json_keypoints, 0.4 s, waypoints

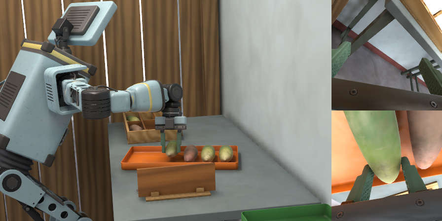R 307 -594 57, -15 -19 -97, 79 -61 0, 45. L 200 264 -6, 77 -58 -27, -36 -75 56, 110. Base. Camera -596 -2115 585, 49 84 -21, 86 -51 -5
{"right": {"points": [324.7, -570.9, 173.4, 281.6, -573.7, 56.9, 332.6, -613.3, 56.9]}, "left": {"points": [107.4, 333.6, 26.4, 175.9, 215.6, 30.1, 223.3, 312.5, -42.5]}, "base": [0.0, 0.0, 0.000]}

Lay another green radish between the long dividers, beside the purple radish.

{"right": {"points": [338.4, -486.1, 214.6, 314.6, -495.1, 94.2, 359.5, -525.7, 100.0]}, "left": {"points": [107.2, 333.9, 26.3, 175.7, 215.9, 30.0, 223.1, 312.7, -42.7]}, "base": [-0.1, -0.1, 0.000]}
